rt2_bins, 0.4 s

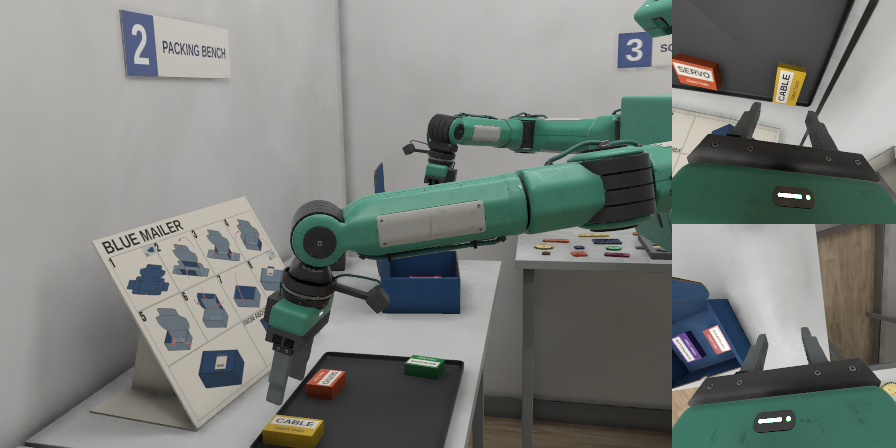R 554 -330 153, 18 -2 -98, -24 -97 -3, 50. L 792 563 84, 26 -6 -96, 22 98 0, 67. Base. Camera 641 1388 449, 9 -98 -19, -100 -9 -4

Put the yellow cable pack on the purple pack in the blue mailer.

0 128 128 128 128 128 128 140 121 130 86 128 128 125 100 128 128 128
